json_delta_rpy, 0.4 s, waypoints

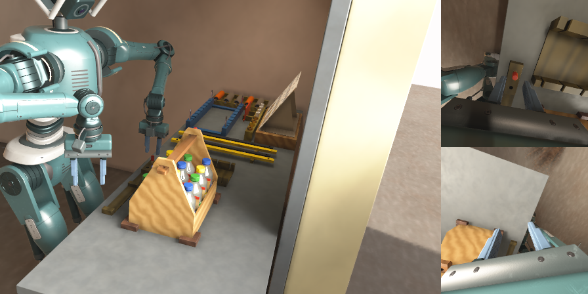R 306 -316 1005, 0 0 -100, -87 -49 0, 56. L 254 258 842, 0 0 -100, 100 0 0, 36. Base. Camera 801 -1150 1539, -17 90 -40, 96 24 12

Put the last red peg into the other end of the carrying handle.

{"right": {"position": {"x": 0.0, "y": -0.1, "z": -0.2}}, "left": {"position": {"x": -0.3, "y": -0.1, "z": -32.4}, "rotation": {"roll": 0.1, "pitch": 0.1, "yaw": -0.4}}, "base": {"forward": -0.1, "left": -0.1, "turn_left": 0.0}}
